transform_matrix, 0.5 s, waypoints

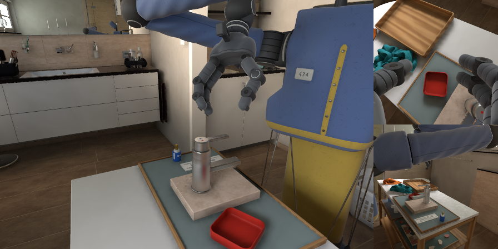R 660 -41 1089, 60 28 -75, 18 -96 -22, 70, tips 0 -48 176, 15 45 178, -15 45 178. Camera 1077 259 1231, -66 -66 -35, -70 71 -1
matrix: 0.783 0.182 0.595 0.660 0.009 -0.959 0.282 -0.041 0.622 -0.216 -0.752 1.089; gripper: 0.070; thumb: 0.000 -0.048 0.176; index: 0.015 0.045 0.178; middle: -0.015 0.045 0.178

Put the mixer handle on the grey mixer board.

matrix: 0.874 -0.330 0.356 0.614 -0.305 -0.944 -0.127 -0.156 0.378 0.002 -0.926 1.014; gripper: 0.079; thumb: 0.000 -0.051 0.177; index: 0.015 0.050 0.178; middle: -0.015 0.050 0.178
